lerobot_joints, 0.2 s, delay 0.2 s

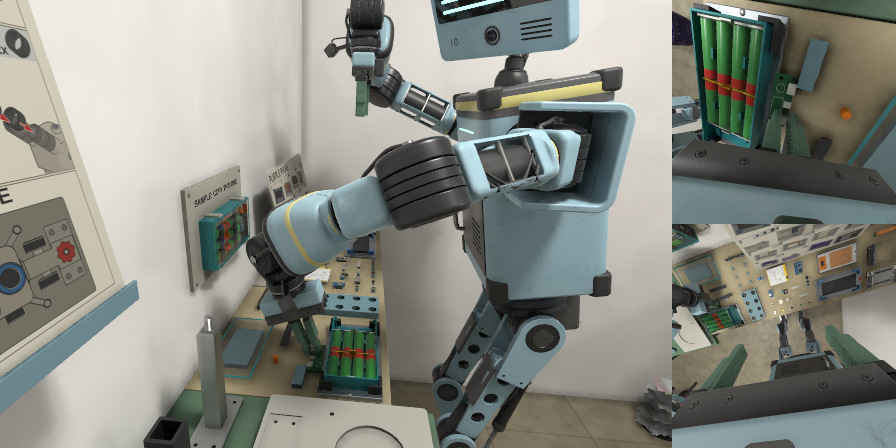R joints 121 5 -67 84 109 -115 88, 364 21 446, 0 0 -100, 0 -100 0, 110. L joints 100 49 -120 86 105 -76 -56, 414 351 18, -34 -1 -94, 94 5 -34, 9. Torso joints 503. Base. Camera 299 942 458, 12 -94 -31, -99 -14 3
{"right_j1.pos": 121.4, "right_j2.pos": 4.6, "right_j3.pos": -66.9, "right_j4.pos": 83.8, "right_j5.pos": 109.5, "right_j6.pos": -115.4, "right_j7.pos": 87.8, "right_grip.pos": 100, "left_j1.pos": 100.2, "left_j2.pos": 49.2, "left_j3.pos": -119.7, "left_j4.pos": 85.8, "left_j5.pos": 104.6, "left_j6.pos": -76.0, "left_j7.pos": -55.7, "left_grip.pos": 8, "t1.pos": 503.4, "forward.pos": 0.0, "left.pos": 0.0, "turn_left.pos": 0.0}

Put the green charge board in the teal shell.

{"right_j1.pos": 121.4, "right_j2.pos": 4.6, "right_j3.pos": -66.9, "right_j4.pos": 83.9, "right_j5.pos": 109.5, "right_j6.pos": -115.4, "right_j7.pos": 87.9, "right_grip.pos": 100, "left_j1.pos": 101.9, "left_j2.pos": 50.2, "left_j3.pos": -119.2, "left_j4.pos": 87.7, "left_j5.pos": 104.5, "left_j6.pos": -77.7, "left_j7.pos": -55.2, "left_grip.pos": 0, "t1.pos": 503.4, "forward.pos": 0.0, "left.pos": 0.0, "turn_left.pos": 0.0}
